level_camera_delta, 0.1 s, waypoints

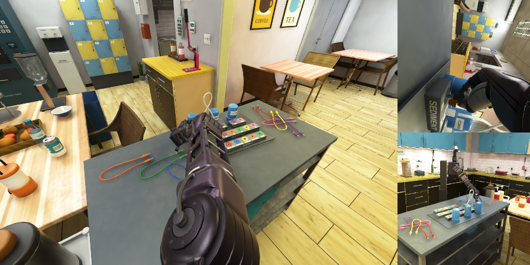R -42 530 729, 64 51 58, -58 -17 80, 1, tips 9 31 104, 15 50 105, 6 37 53, -8 35 48, -18 35 43. Base. Head -78 37. Camera 598, 0 60 80, 100 0 0

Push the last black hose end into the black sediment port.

R501502499500499503499t505522491i501478490m500500500r500500500l501500500 B500500500 E502500
